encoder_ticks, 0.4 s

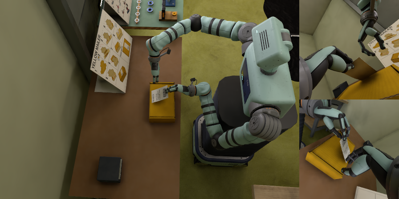R joints 67 45 -49 83 123 -85 -21, 531 -101 958, 0 1 -100, 2 100 1, 23, tips 12 21 104, 17 57 105, 4 57 106. L joints 30 5 -61 103 -46 -98 113, 466 -23 958, 90 6 -44, -42 -19 -89, 0, tips 12 -37 103, 18 -42 105, 3 -45 105. Torso joints 252. Base. Camera 478 605 2183, 6 -42 -90, -100 -6 -4
2816,2565,1494,2996,3452,1077,1809,23,12,21,104,17,57,105,4,57,106,2385,2110,1351,3218,1527,932,3337,0,12,-37,103,18,-42,105,3,-45,105,252,0,0,2048

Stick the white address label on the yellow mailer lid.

2836,2468,1469,2930,3409,1093,1784,24,13,21,104,17,58,105,4,58,105,2351,2103,1343,3221,1561,916,3336,0,18,-61,90,15,-21,93,4,-34,99,252,0,0,2048
